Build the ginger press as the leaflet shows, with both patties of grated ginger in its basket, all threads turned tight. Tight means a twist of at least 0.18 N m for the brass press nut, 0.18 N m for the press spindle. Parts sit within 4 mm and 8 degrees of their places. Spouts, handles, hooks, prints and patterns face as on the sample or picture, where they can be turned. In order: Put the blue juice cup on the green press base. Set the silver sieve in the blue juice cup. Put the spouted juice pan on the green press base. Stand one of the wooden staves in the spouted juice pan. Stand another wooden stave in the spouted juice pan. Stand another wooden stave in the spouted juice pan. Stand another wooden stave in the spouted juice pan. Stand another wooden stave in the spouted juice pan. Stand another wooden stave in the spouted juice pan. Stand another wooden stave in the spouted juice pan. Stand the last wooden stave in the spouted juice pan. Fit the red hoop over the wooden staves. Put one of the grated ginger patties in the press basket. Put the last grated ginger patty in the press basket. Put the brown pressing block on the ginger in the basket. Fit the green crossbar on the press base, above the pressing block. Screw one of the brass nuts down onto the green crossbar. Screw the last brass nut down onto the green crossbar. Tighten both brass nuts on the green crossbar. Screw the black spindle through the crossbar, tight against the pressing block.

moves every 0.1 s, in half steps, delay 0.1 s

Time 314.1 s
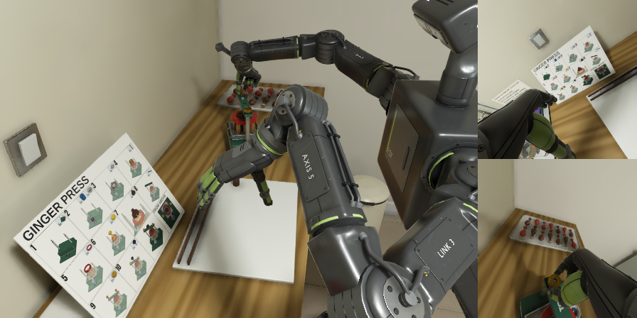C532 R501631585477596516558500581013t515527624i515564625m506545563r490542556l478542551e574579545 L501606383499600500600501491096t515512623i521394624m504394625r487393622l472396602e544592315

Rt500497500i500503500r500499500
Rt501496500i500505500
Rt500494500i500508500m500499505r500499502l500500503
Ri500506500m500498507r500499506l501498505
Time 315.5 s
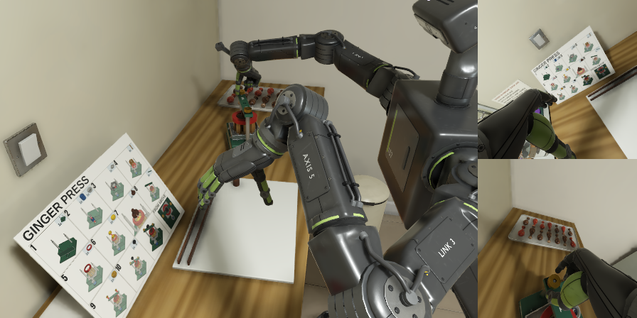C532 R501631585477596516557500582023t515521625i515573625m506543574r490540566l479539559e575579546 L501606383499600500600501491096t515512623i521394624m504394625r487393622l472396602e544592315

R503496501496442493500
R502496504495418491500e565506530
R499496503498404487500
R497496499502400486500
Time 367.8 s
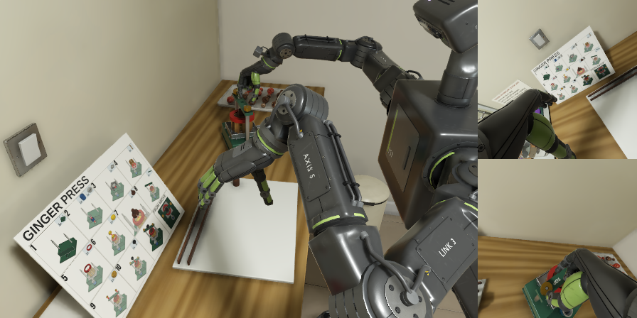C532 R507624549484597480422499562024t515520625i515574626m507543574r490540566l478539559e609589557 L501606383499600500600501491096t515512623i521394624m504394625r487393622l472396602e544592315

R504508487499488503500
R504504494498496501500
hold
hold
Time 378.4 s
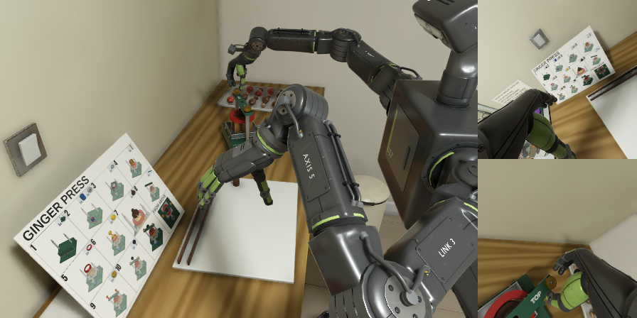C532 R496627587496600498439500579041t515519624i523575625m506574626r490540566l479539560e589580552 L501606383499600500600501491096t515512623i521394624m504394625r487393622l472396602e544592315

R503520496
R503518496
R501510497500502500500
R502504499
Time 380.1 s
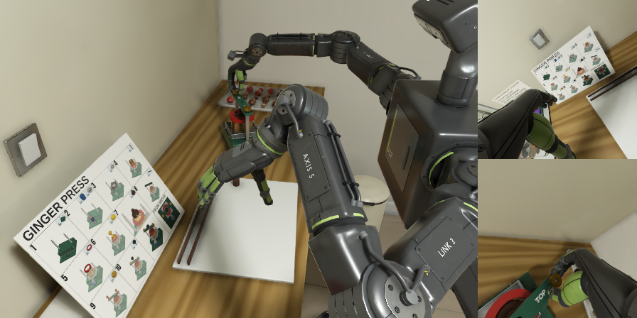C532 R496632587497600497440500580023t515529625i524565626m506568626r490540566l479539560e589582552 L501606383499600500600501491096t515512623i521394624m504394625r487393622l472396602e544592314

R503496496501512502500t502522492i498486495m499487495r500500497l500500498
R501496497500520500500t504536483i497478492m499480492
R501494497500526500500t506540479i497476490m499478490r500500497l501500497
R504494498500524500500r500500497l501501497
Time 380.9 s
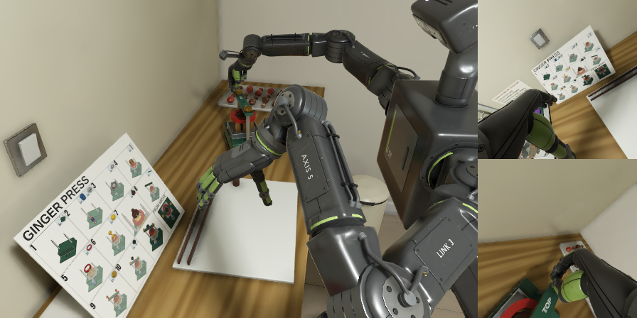C532 R495632587495600499459499591000t517552616i524556624m508557622r490540560l479540555e585580551 L501606383499600500600501491096t515512623i521394624m504394625r487393622l472396602e544592314

Rt503519489i496481492m497486494r500501497l500500498
Rt503520489m498485494l500501498
Rt503512494i495491496m500484493l500501498
R506496495t503511494i496490496m499484492r499501499
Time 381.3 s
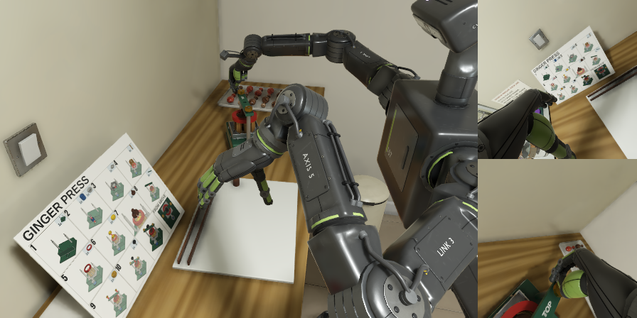C532 R496631587496600499459499591000t518561613i524547621m508555623r490541557l479541552e585580551 L501606383499600500600501491096t515512623i521394624m504394625r487393622l472396602e545592314

R505496497t501510494m497485492
R505494497t501498501i497496498m500491496r500500502l500500501
R507486496t502480509i501508502m501502500r500499507l501498506
R506474495t500469512i503515503m501509503r500499506l500499505
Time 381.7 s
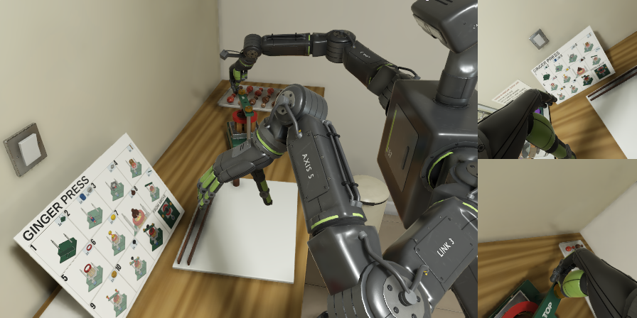C532 R496630587496600499459499591000t515561614i523548622m505554623r490541559l478540553e585580551 L501606383499600500600501491096t515512623i521394624m504394625r487393622l472396602e545592314

R504470496t498469512i503516503l500499503
R502478499t498469511r500500502l500500502
R500486500r500500502
Rt497470510i503513504m501507502r500500502
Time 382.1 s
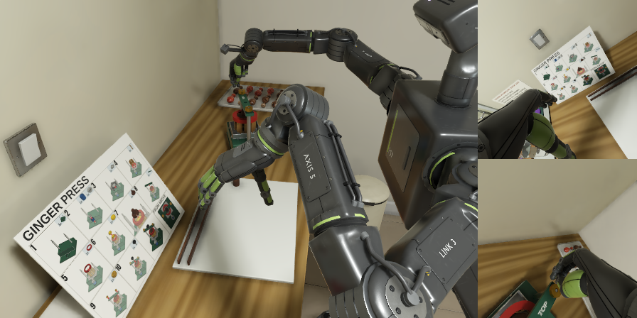C532 R496626587496600499459499591000t515559614i523552622m505556624r490540564l478539558e585579551 L501606383499600500600501491096t515512623i521394624m504394625r487393622l472396602e544592315

Rr500500502l500500502
R503496496t497470509
Rt499488502
Ri499501500
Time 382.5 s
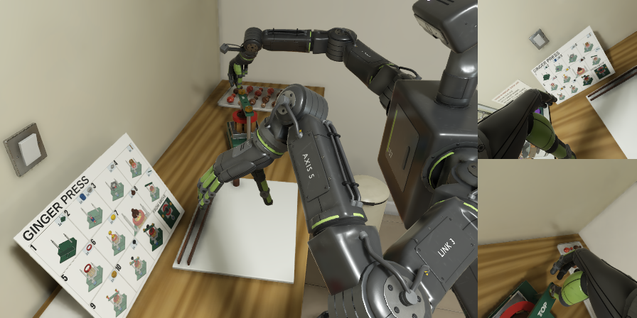C532 R496626587496600499459499591019t512530624i526564626m506563626r490540566l478539559e585579551 L501606383499600500600501491096t515512623i521394624m504394625r487393622l472396602e544592315

Rt501500500i499500500
Rt501498501i499503501m500499499
Rt501488503i498515503m500489490
Rt501473502i495529501m499481473
Rt501464499i495535498m500483459
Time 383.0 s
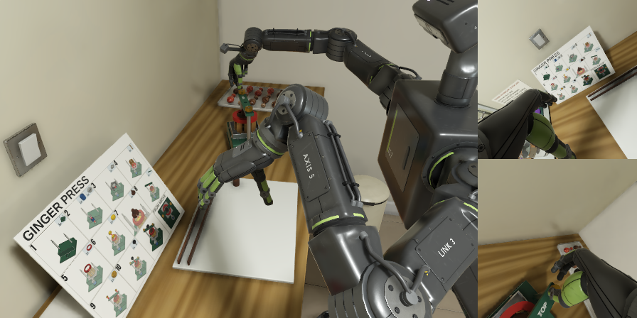C532 R496626587496600499459499591032t514518626i524579628m506552615r490540566l478539560e585579551 L501606383499600500600501491096t515512623i521394624m504394625r487393622l472396602e544592315

Rt501469496i493527495m500491464
Ri494514496m501498478
Rt501493498m501499492
Rm501500495
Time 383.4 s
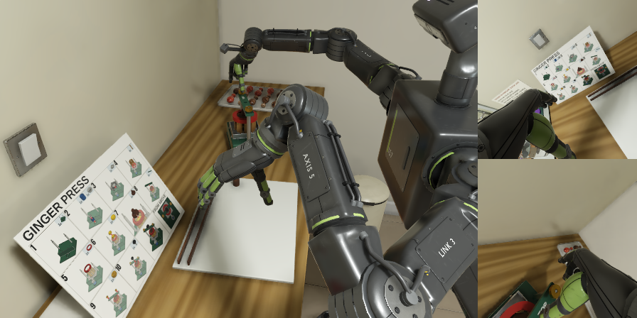C532 R496626587496600499459499591069t515488623i516602625m506542578r490540566l478539560e585579551 L501606383499600500600501491096t515512623i521394624m504394625r487393622l472396602e544592315

Rm500501496
hold
Rm500501499
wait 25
R505498497498504505500t500514502i500492501
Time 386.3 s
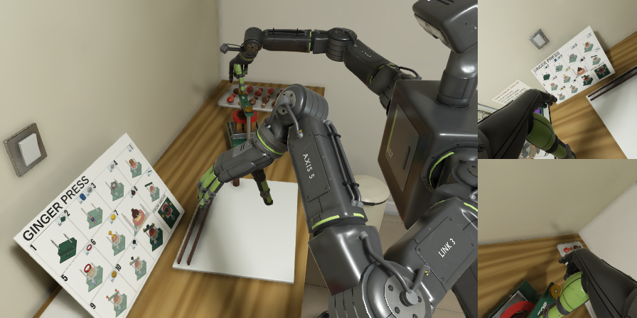C532 R496626587496600499459499591070t515488623i516603625m506544574r490540566l478539560e585579551 L501606383499600500600501491096t515512623i521394624m504394625r487393622l472396602e544592315

R509498495497508513500t500517502i500488501
R512496496498512519500t500516501
R514496497498514523500t500511500
R516500496497516526500t500510500i500494499
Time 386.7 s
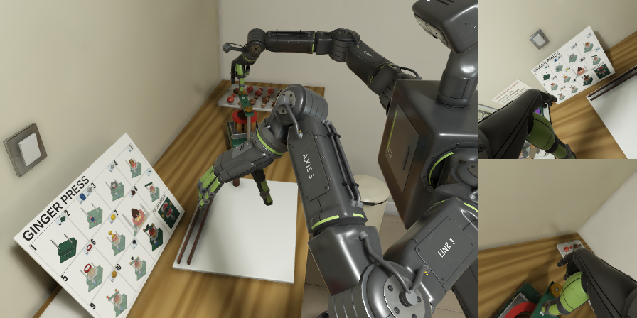C532 R497626587485599498466497594047t515505625i516590626m506544574r490540566l478539560e591581553 L501606383499600500600501491096t515512623i521394624m504394625r487393622l472396602e544592315

R516502496495516525500t500506500i500491500
R514504497495514525500t500505500i500491500
R514506497495514525500t500504500i500499500l501500500
R514508497492514524500t500501500i500498500
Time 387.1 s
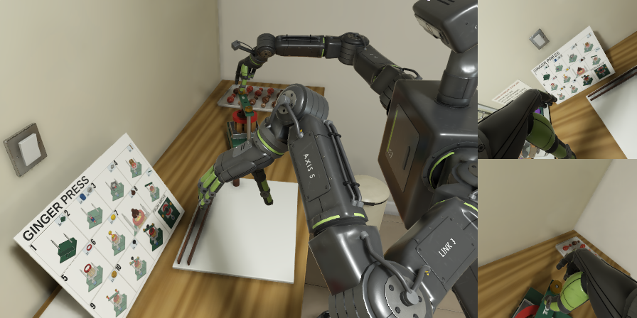C532 R499627586466594497477495597035t515512625i516582626m506544574r490540566l478539560e600586556 L501606383499600500600501491096t515512623i521394624m504394625r487393622l472396602e544592315

R514508497492514524500t500503499i500495499m500500499
R514512497492514524500t500499500i500498500m499500500
R513514495492514524500t500506499i500495499m500500499r500500499l500500499
R512512496494510519500t500498500i499502500m500500501r500499500l500499500
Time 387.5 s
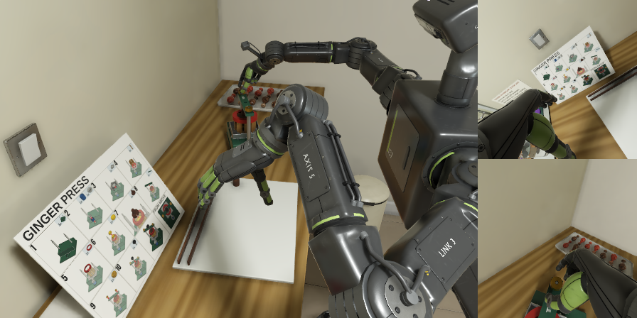C532 R501629586449586496489498599032t515514624i516579626m506544574r490540566l479539559e607590557 L501606383499600500600501491096t515512623i521394624m504394625r487393622l472396602e544592315

R510508497496506513500
R505502497497504508500r500500501l500500501
Ri500501500
hold
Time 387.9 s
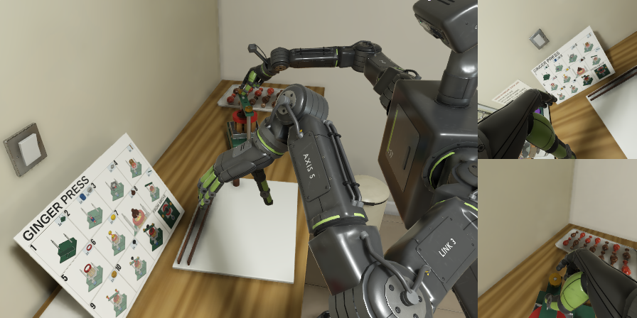C532 R502631586441581496494500600034t515513624i515580625m506544575r490540566l479539560e609592557 L501606383499600500600501491096t515512623i521394624m504394625r487393622l472396602e544592315

hold
Rt500505500i500495500
hold
Rt500505500i500495500
Rt500501500i500499500
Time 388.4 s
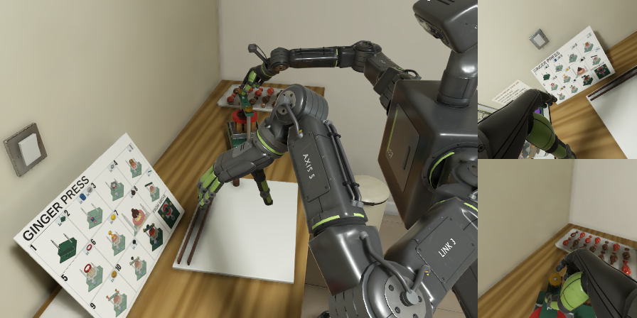C532 R502631586441581496494500600028t515517624i515576625m506544575r490540566l479539560e609592557 L501606383499600500600501491096t515512623i521394624m504394625r487393622l472396602e544592315

Rt500504500i500495500m500500499r500500499l500500499
Rt500502500i500498500
Rt500505499i500494499
Rt500499500i500499500
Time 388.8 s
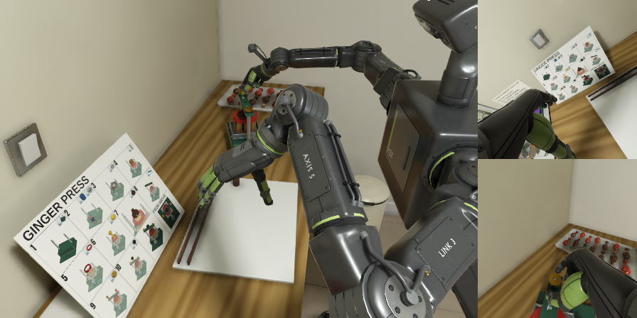C532 R502631586441581496494500600023t515520624i515573625m506544574r490540566l478539559e609592557 L501606383499600500600501491096t515512623i521394624m504394625r487393622l472396602e544592315

Rt499500500i500501500r500500501
Rt500499501m500500501
Ri500501500
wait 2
Rt500506500i500495500
R501498497
Rt500506500
R504498498t500505500i500501500
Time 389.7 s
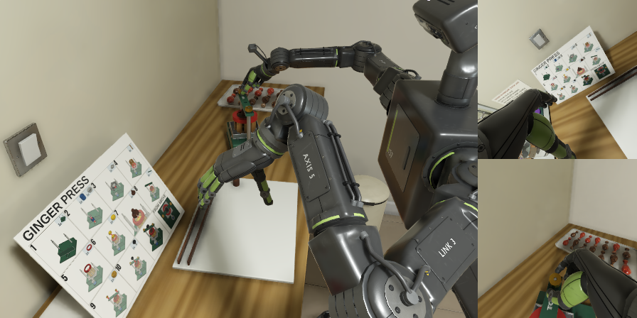C532 R502631586441581496494500600017t515525625i515571625m506543575r490540566l478539559e609591557 L501606383499600500600501491096t515512623i521394624m504394625r487393622l472396602e544592315

Rt500505500i500501500
Rt500505500
Rt500505500
Rt500505500
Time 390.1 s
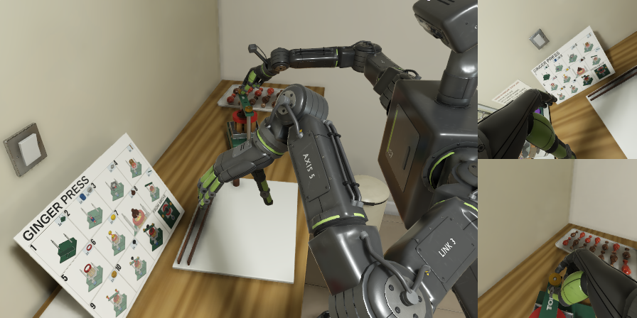C532 R502631586441581496494500600012t515531625i515572626m506544575r490540566l478539559e609592557 L501606383499600500600501491096t515512623i521394624m504394625r487393622l472396602e544592315

Rt500508497i500491498m500500499r500500499
Rt502524490i503475492m500500497r500500497l501500498
Rt505538480i506462483
Rt505541478i507460481m500500497r500500497l501501497
Rm500500497r500500497
R502498499m500500497r500500497l500500498
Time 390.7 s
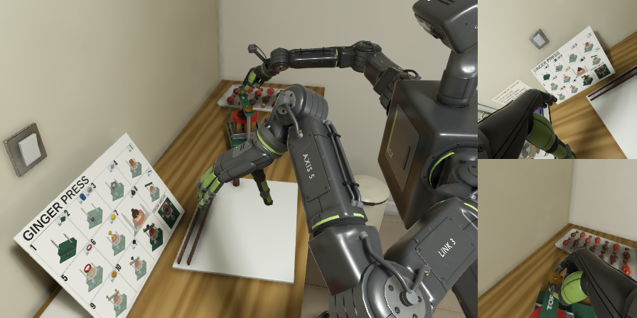C532 R502631586441581496494500600008t515534624i515569625m506544571r490540563l479540556e609592557 L501606383499600500600501491096t515512623i521394624m504394625r487393622l472396602e544592315

Rm500500497r500500497l500500498
Rm500500497r500500497l500500498
R502500499
Ri507460481m500500497r500501497l500501498
R502500499500502500500
R502500499500508500500m500500497l500501498
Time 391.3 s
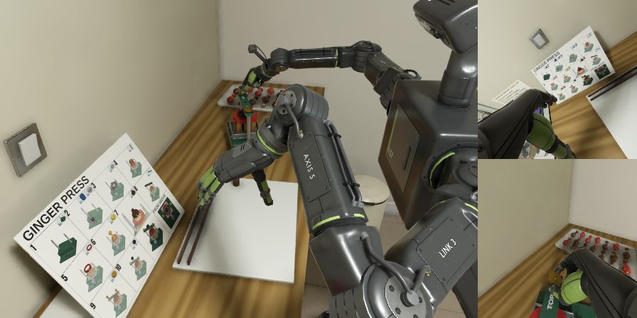C532 R502632586441581496494500600008t515534624i515569625m506544566r490540558l479540553e609592557 L501606383499600500600501491096t515512623i521394624m504394625r487393622l472396602e544592315

R502500499499516498500
R501500497499524498500m500501498r499501499l500501499
R503500496500524500500
R504500498500520500500
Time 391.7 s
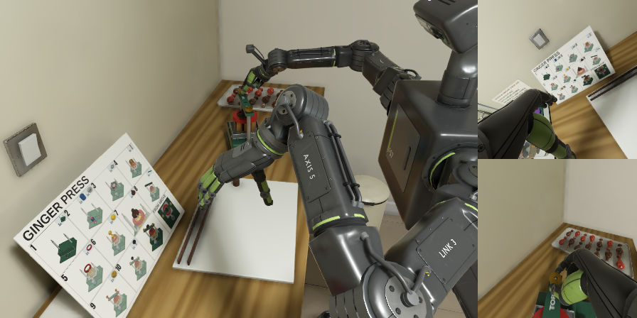C532 R502631586441581504507500600008t513534624i515570625m506544563r490541557l478542551e605590557 L501606383499600500600501491096t515512623i521394624m504394625r487393622l472396602e544592315

R504500498499512498500t509539479r500502499
hold
hold
R504502498500506500500
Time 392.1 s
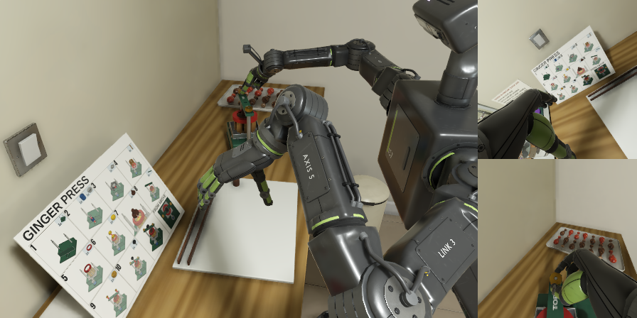C532 R502631586442581507513501599008t512535623i516570625m506545563r490543556l478542551e604589556 L501606383499600500600501491096t515512623i521394624m504394625r487393622l472396602e544592315

R501502497500508500500
R501500497501508497500
R504500498501508497500
R504502498500506500500
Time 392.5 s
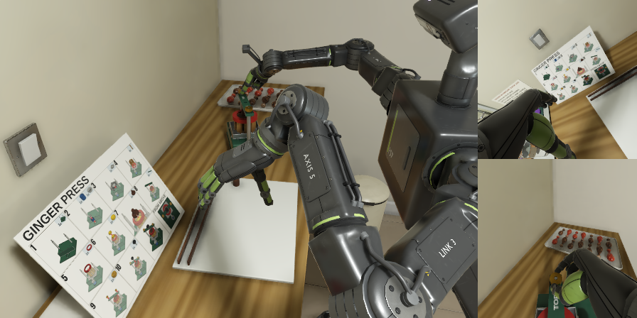C532 R502631586443581509517501598007t512535623i516570625m506545563r490543556l478542551e602589556 L501606383499600500600501491096t515512623i521394624m504394625r487393622l472396602e544592315

Rt511538479i506459480
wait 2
Rt506520492i502477493
Rt499500500i499500500
Rt499498500i499502500
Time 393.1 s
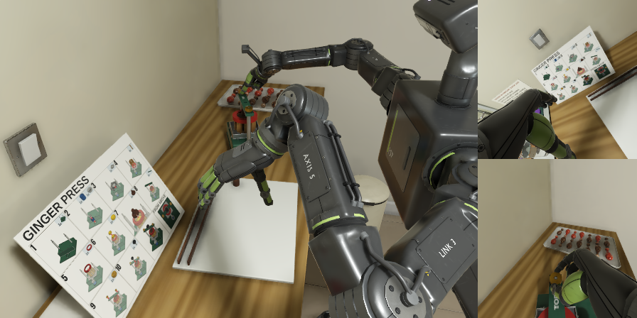C532 R502632586443581510519501598009t512534623i517571625m506545563r490543556l478542551e602589556 L501606383499600500600501491096t515512623i521394624m504394625r487393622l472396602e544592315

Rt499496500i499504500
Rt501487500i500507500m500499503r500499502l500499501
Rt502485501i499508500m500500506r500500504l500500503
Rt503484501i499503500m500500506r500499504l500499504
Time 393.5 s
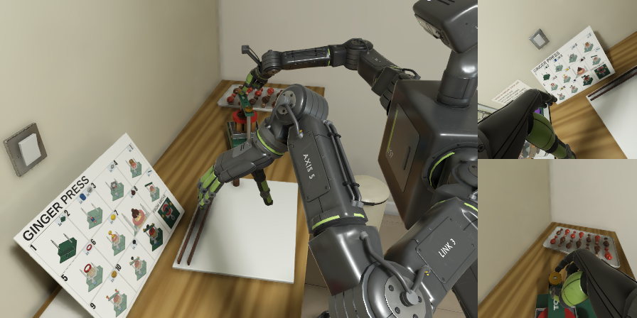C532 R502632586443581510519501598022t513524624i516578626m506544566r490542558l478541552e602589556 L501606383499600500600501491096t515512623i521394624m504394625r487393622l472396602e544592315

R501496497t503488500i499497500m500500506r500497504l501497504
Rt503493500i500494500m500500505r500497504l501498505
Rt501501500i500496500m500499505r500499504
Rt500505501r500500504
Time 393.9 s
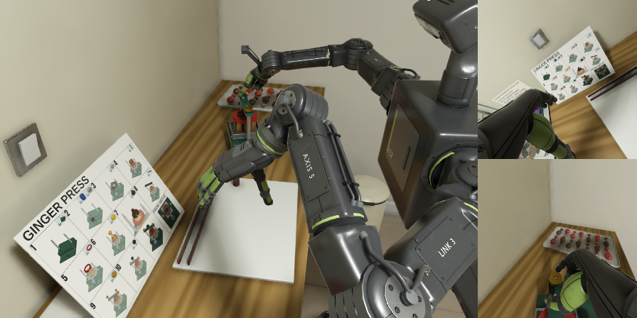C532 R502632586443581510519501598031t516514624i515574626m506544573r490540563l479539558e601589556 L501606383499600500600501491096t515512623i521394624m504394625r487393622l472396602e544592315

Rt499506500r500500502l500500502
Rr500500502
R501490497t499494500i500508500
R501480497
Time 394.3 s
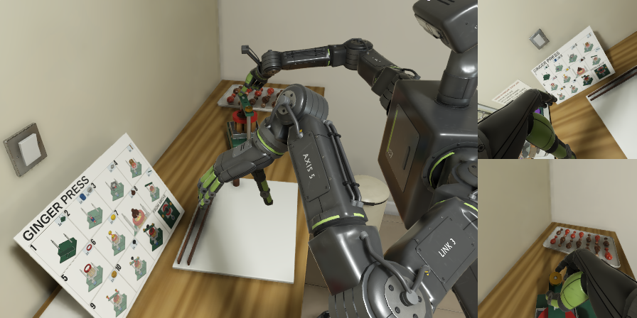C532 R502632586443581510519501598026t515518624i515576626m506543574r490540566l478539560e601589556 L501606383499600500600501491096t515512623i521394624m504394625r487393622l472396602e544592315

R502468495t500493500
R501458488501498497500
R495460469504492494500
R486470442508486489500e479478495
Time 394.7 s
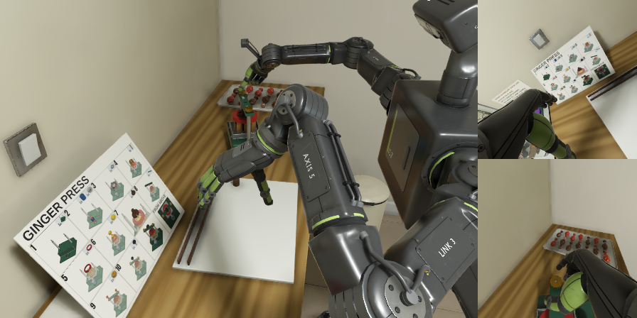C532 R501624583444583510517500599036t515512624i515582626m506543574r490540566l478539560e601587556 L501606383499600500600501491096t515512623i521394624m504394625r487393622l472396602e544592315

R480486416512480483500
R477502397513472478500
R476516387511468474500
R476524382510466475500e446476482
